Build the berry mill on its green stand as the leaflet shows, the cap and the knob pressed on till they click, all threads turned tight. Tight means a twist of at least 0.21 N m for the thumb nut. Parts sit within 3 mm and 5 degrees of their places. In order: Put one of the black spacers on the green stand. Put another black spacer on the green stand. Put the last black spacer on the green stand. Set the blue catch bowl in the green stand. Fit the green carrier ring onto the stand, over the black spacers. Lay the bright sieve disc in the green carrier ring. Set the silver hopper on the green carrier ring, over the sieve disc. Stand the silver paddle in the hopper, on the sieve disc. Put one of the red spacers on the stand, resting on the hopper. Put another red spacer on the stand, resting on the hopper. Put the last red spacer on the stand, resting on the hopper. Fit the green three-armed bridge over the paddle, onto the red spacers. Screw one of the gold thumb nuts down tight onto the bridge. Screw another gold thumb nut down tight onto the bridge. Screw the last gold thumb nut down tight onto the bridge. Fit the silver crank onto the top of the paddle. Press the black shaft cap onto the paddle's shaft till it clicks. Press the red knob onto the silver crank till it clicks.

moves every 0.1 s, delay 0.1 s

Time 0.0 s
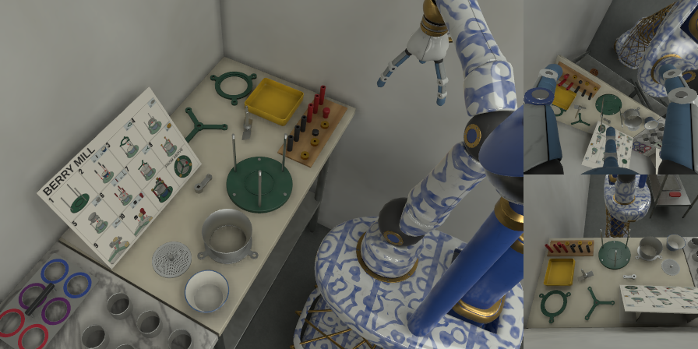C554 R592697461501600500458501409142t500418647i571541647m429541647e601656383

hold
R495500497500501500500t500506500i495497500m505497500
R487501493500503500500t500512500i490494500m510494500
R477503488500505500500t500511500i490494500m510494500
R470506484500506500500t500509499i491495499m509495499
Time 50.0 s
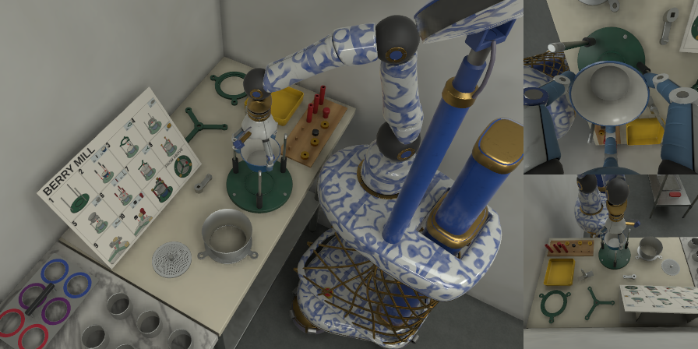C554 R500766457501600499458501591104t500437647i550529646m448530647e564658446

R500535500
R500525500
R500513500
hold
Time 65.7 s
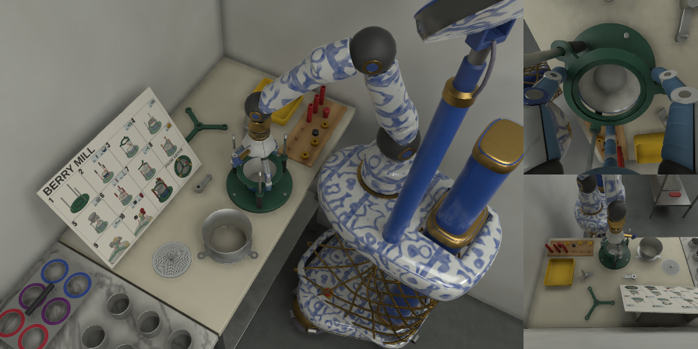C554 R499781457500600500466500594129t500425647i562535647m437535647e557661444

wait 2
Rt500508502i490494502m511494503
Rt500501500i500500501m500500501
Rt500499500i501500500m499501500
Rt500498500i501501500m499501500
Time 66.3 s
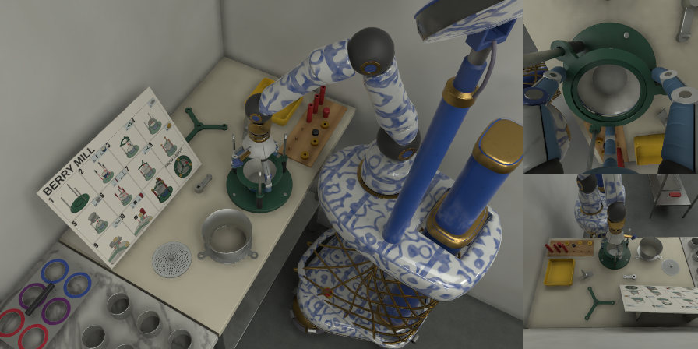C554 R499781457500600500465500594133t500424646i564535647m435536647e556661443

Rt500498500i501501500m499501500
Rt500498500i502501500m498501500
Rt500495500i507504500m495503500
Ri506504500m495503500
Ri504503500m497503500
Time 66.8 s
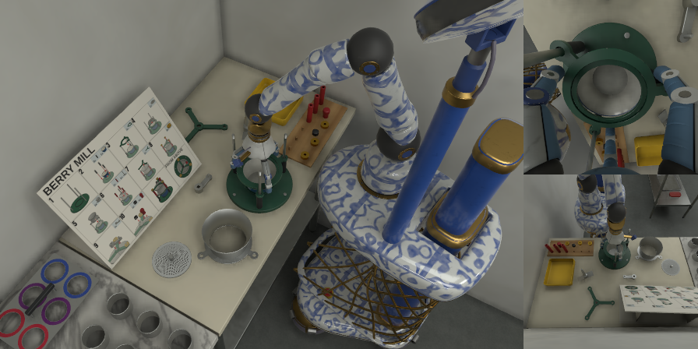C554 R499781457500600500465500594142t500419646i569539647m431539647e556661444

R500500500
Ri500501500
Rt500501500
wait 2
R500489500
R499477499t500503500i498499500m502499500
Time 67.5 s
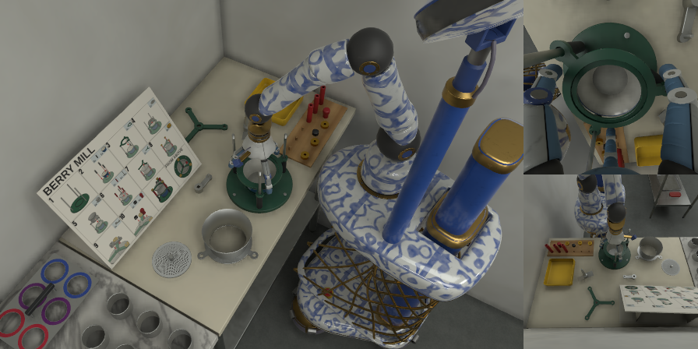C554 R499780457500600500465500594142t500418646i571541647m429541647e557661444

R497465498500499500500t500509500i493496500m507496500
R496457498t500512500i490494500m510494500
R496451497t500511500i491495499m509495499
R495448497500499499500t500508500i491495499m509495499
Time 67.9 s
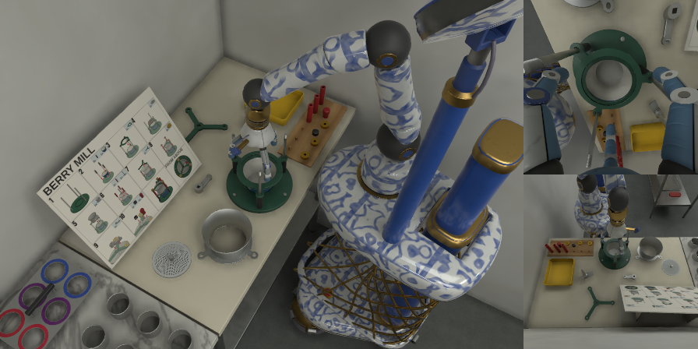C554 R498762456500600500465500593124t500431647i561535647m439535647e567657446

R494446496500498499500t500505500i491495500m509495500
R492449495500498500500t500504500i490494500m510494500
R482464487500496500500t500505500i489494500m510494500
R470481480500495499500t500507500i490494500m510494500
